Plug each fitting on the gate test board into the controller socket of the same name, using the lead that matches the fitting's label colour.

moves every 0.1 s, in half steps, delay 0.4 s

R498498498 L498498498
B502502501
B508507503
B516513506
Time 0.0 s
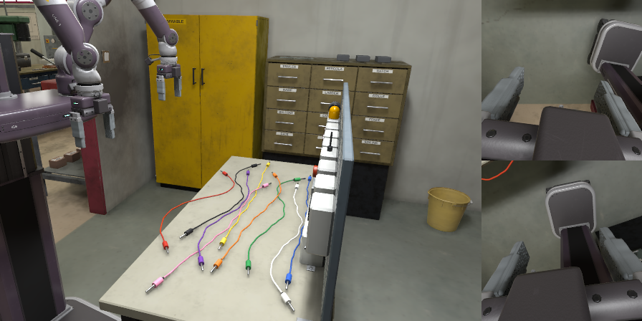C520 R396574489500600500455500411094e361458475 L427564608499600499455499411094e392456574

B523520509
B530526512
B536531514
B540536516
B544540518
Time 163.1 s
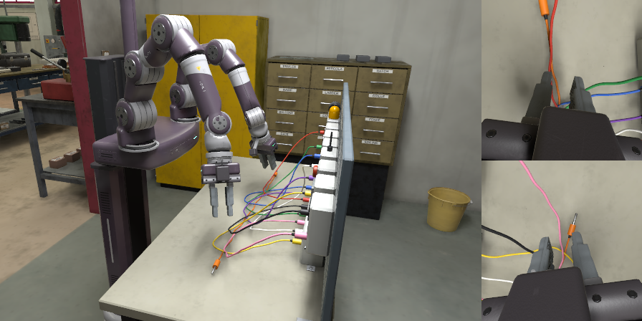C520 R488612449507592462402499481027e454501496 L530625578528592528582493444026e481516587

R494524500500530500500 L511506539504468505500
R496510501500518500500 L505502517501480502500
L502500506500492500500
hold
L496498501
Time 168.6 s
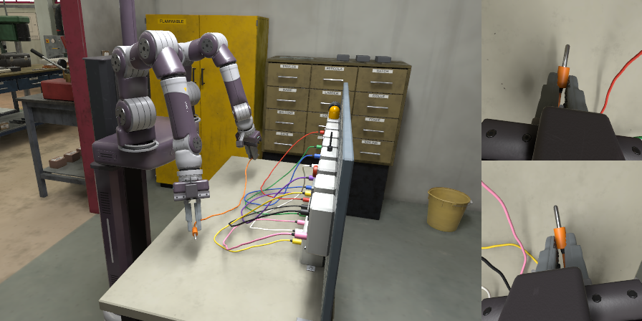C520 R469626459511592463402505482013e442509501 L514625605523592532585497447012e472510601

R551502594505474495500 L530476502499522498500
R551502594505474495500 L528476503499522498500
R552502596505474495500 L528474503499524498500
R551500594507476494500 L528476503499524498500
R551500594507476494500 L528478505500522500500
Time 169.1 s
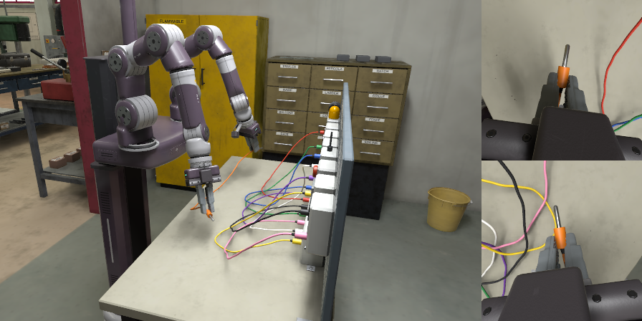C520 R477623482517593468409502458013e444505511 L516617607530592525570497429012e467504606

R551502594507474494500 L528476503500522500500
R551502594505474495500 L528476503499522498500
R551500594505474495500 L528476503499522498500
R551500594504474493500 L528476505502522501500
R551500592504476493500 L530476502505522503500
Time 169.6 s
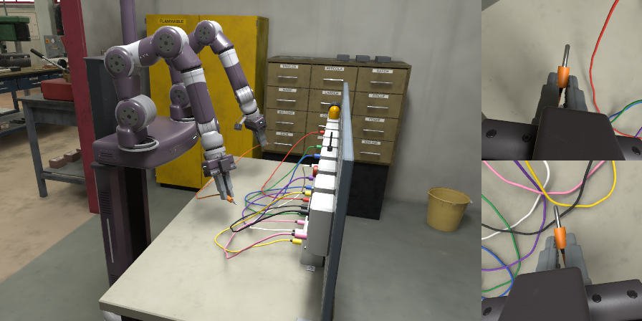C520 R491624507528593476422507438013e447506522 L524611608535592517552496415012e467500609

R551500594504476493500 L528476503507522502500
R553500593504476493500 L528476503509522502500
R551500592503474495500 L528474503503522503500
R550498590500474500500e557498547 L528474503495522505500e512488505
R548496584500476506500 L526478503491522505500
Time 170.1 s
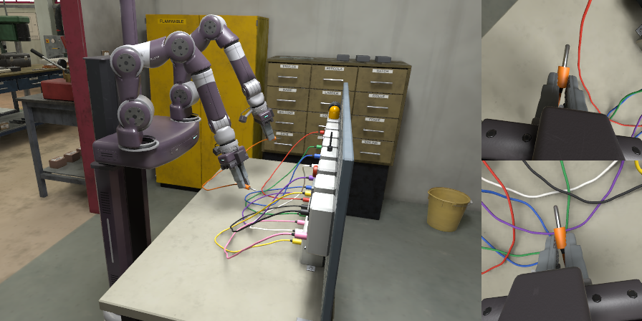C520 R504625532537592486439513422013e451509533 L533605608537592510532498405012e471494611

R546498576499478511500 L525480501488522503500
R543502557499480511500 L528486496491520498500
R539502529502484508500 L533490491495516497500
R538498510506486507500 L531494491497512497500
R537498504506486507500 L528496490499512496500
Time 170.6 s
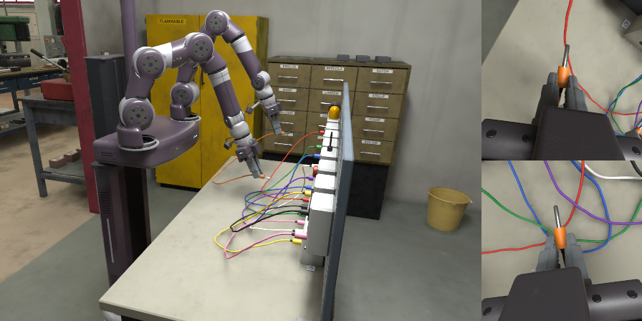C520 R517625553539592495457513411013e463510544 L540599609536593502514497401012e476490613

R543502498507488504500 L537498490499512496500
R554500491514494498500 L549502488499514496500
R560502485518496497500 L554504487499514496500
R568502483519498493500 L558502484499516496500
R572502484519500484500 L562502483499518498500
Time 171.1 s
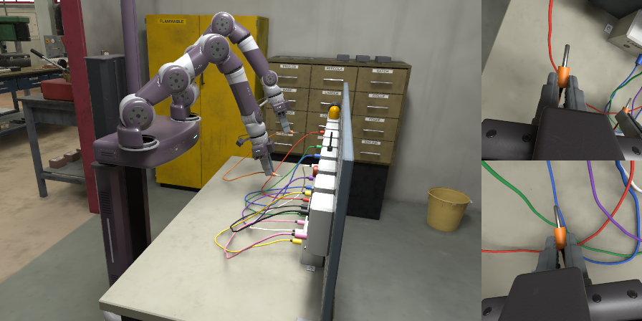C520 R529626561532595503471513405013e476511548 L550597608537593492499492400012e481492615

R572500484515502479500 L562502485499520498500
R556498486509504481500 L547500489498520499500
R537496490504504486500 L529500494498518499500
R515496496 L512498497499512498500
hold
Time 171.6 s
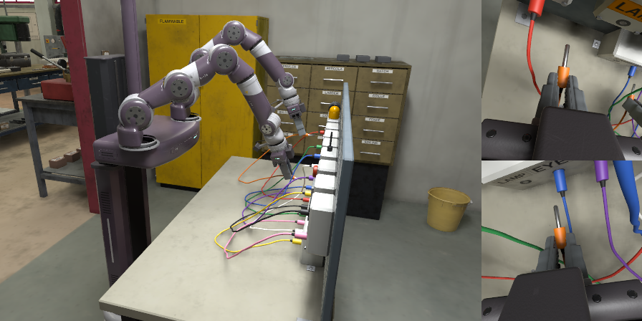C520 R548627556539591517473529408013e483518539 L567599604537592486483491402012e491499615

hold
hold
hold
hold
L497496497
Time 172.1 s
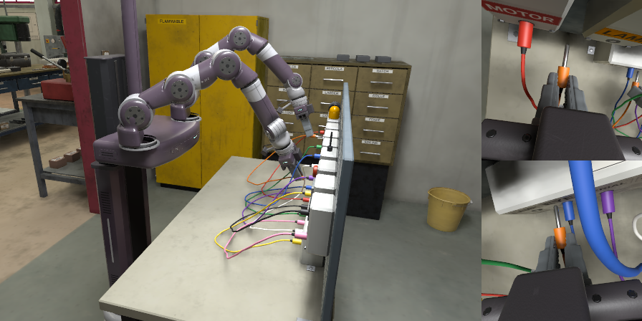C520 R555627554546587518473533409013e486522537 L573599603535592481472490404012e497503616

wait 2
R496500501 L496498495
R498506515502498499500 L494496479501500502500
R501514533502498501500 L491492459501500504500
R504524543 L488492449
R506530544 L488494449
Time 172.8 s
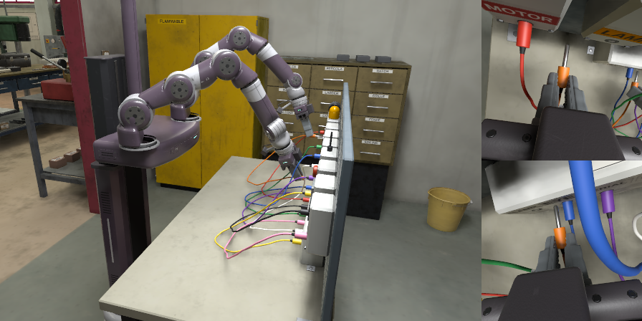C520 R555628554546587518473533409013e486522537 L573599603535592481472490404012e497503616

R506526536 L493494460
R506518523 L497496474
R507510510 L502498485
R508502500500500500500 L506496492
R509498493 L509496495
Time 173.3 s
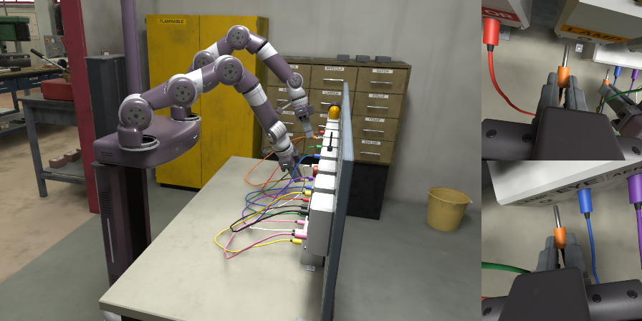C520 R556633563545587519474534409013e488528542 L571598593534592481473491404012e496503611

R507498494 L507498496
R507498496 L507498496
R507498496 L509498495
R505496496
hold
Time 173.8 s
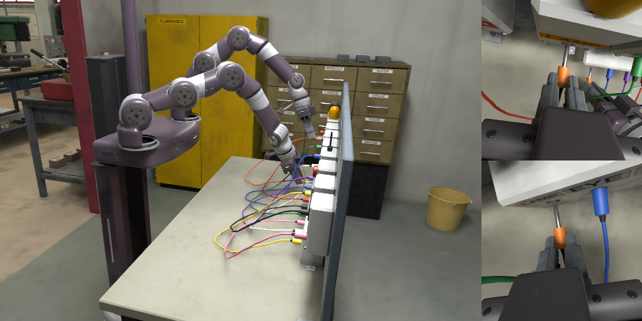C520 R559636566545587520474534410013e489532544 L573598589534592481472490404012e497504609

hold
R501500496
hold
hold
R505498495 L503498497
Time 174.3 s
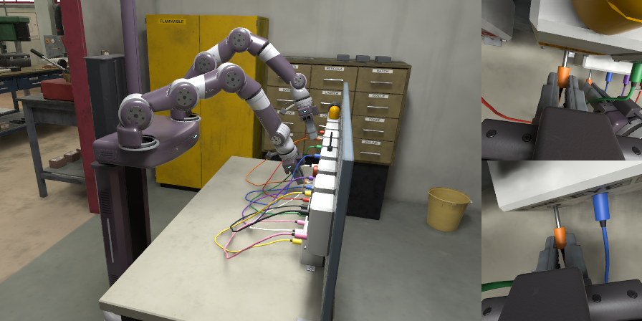C520 R560636566544587520474534409013e490533543 L574598588534592481473490404012e498505608

R512498492 L509498495499500498500
R512500492 L513498494
R514500490498502499500 L515496494
R516498489 L519496493
R520498488 L521498492
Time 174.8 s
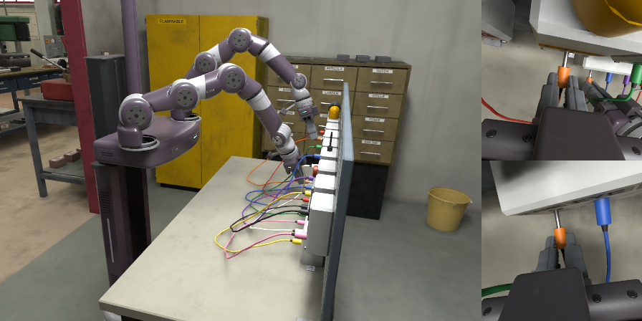C520 R562636566545587520475534409013e490533543 L575598588533592481472490404012e498505608

R520498488 L519498493
R518498489 L519498493
R520500488 L523498492
R523500487500504494500 L526498491498498494500
hold
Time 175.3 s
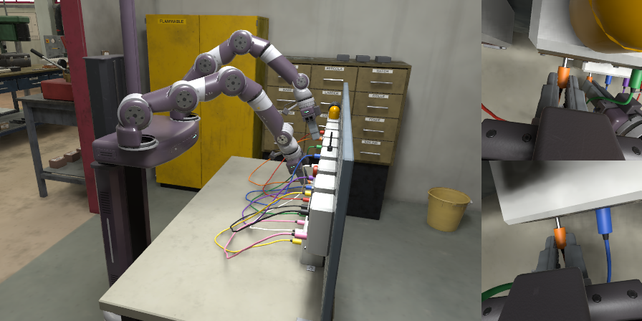C520 R564636565544588520475533409013e491536543 L576598588533592481472490404013e500507608

hold
R528498488 L528498490
R532498487 L534498488500500492500
R536498486498504494500 L538498487
R539498485 L538498487
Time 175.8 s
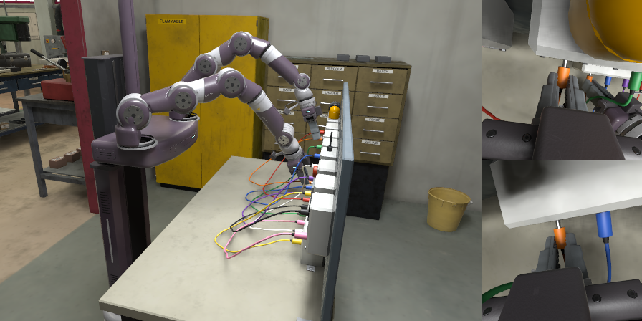C520 R565636565544587521475534409013e491537542 L577598588532593481473490404012e501509608

R541498484 L538498487
R539498485 L536498488
R537498485 L536496488
R534498486 L536496488
R534498486 L534496488497498490500
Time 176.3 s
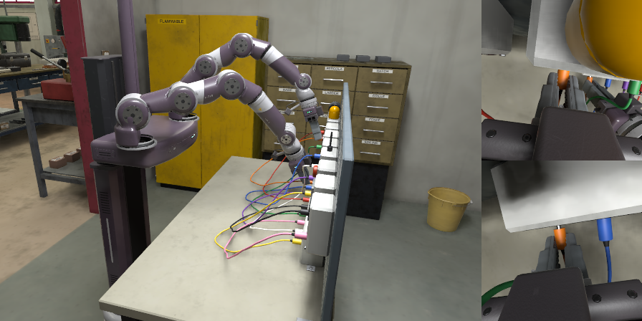C520 R566636565543588520475533409013e492539542 L578598587532593481473490404013e503510607

hold
L530494489
hold
R528498488 L526494491
R510498493498504494500 L511494495498500494500
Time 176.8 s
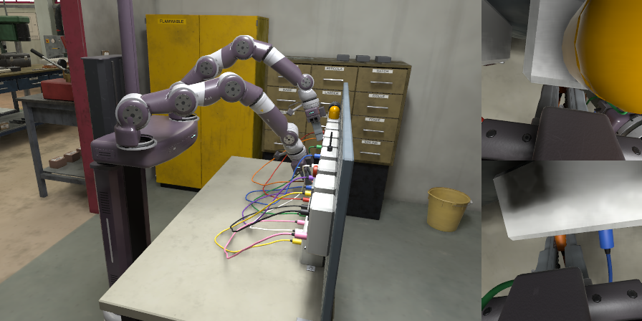C520 R568636564543588521475534409013e493541541 L580599587532593481473490404013e504512607

R494500500499502496500 L494496500499500496500
R488500501 L490496501
R488500501 L490496501
R496498499 L497496497
R501498496500502500514 L503494495500500500514
hold
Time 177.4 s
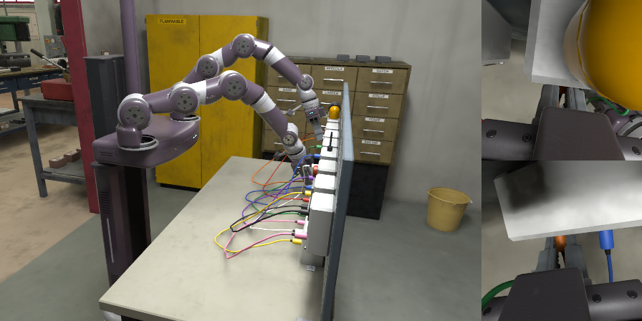C520 R568636564544588520474534409013e492538542 L581599586533592481473490404012e502510607

R498498499 L499496498
R494498502
hold
hold
hold
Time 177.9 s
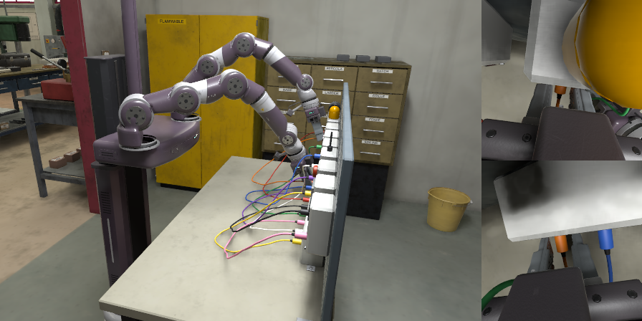C520 R568636564545587519474534410027e492538542 L581599586534592481473490404026e502509607

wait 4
R497498497
hold
hold
hold
R491492498 L492492500
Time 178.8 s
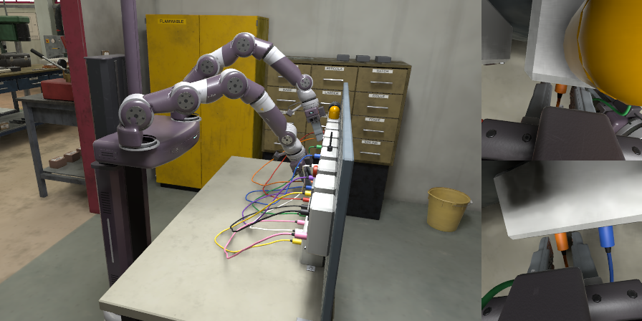C520 R568636565545587519474534410027e491537542 L581599587534592481473490404026e501509607

R484484496 L486484502
R469470494494504502500 L477476506502496499500
R452460491490508503500 L464474512504492499500
R436450487488512503500 L445476519504492499500
R425446484487512504540 L432482523504490499540
R417444479485512504540 L423486528504488499540
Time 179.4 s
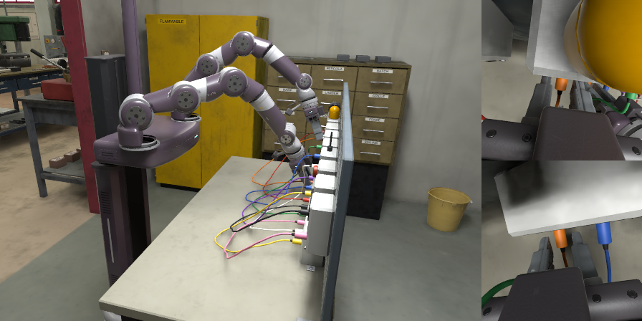C520 R566634564545587519474534410027e491535542 L580597587534592481473490404026e500507608

R414448476485514506540 L419490529504488499540
R412456468487514506537 L417496529504488501534
R411464463487512504500 L417498529504488501500
R410466459487512504500 L417502529504488501500
R411468456487512506500 L419504531504488501500
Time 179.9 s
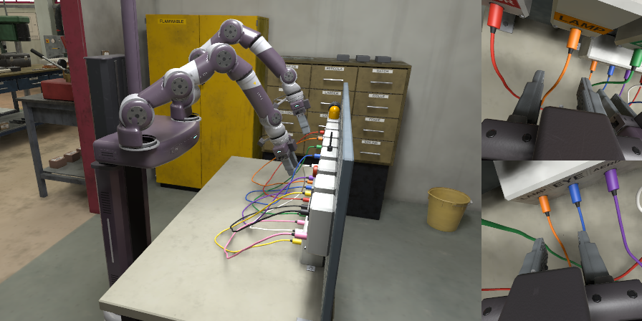C520 R551623561544589508466525409042e480515545 L567592592537592486481493402044e488496610

R411470456488512508500 L419504531504488501500
R418474460488512508500 L425504529504488501500
R438482472488512508500 L446504521504490501500
R460488482490512507500 L466502514504490501500
R481494491493508504500 L485502506
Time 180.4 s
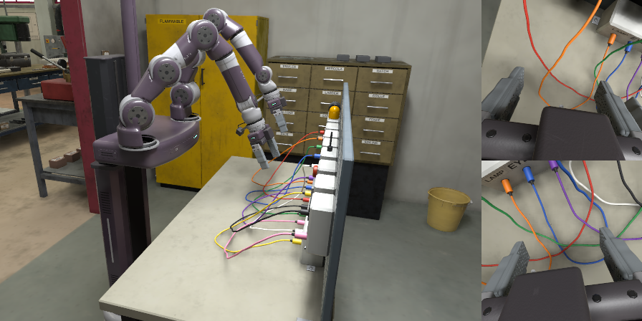C520 R526610551540591491454511412094e465499544 L542592601539592494493497400094e472488612

L494500502
L498498499501498502500
L498498499
hold
hold
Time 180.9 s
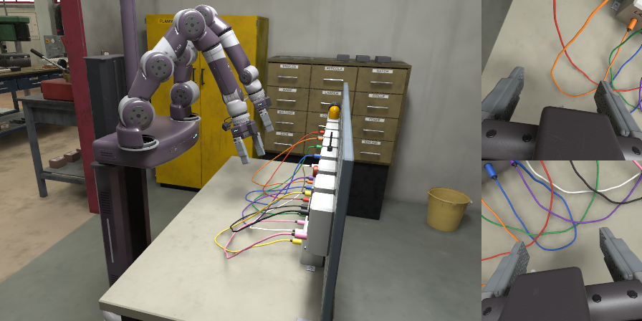C520 R512605545533592479446501416094e457494543 L530593606539592500502500400094e463486614

hold
hold
hold
hold
hold
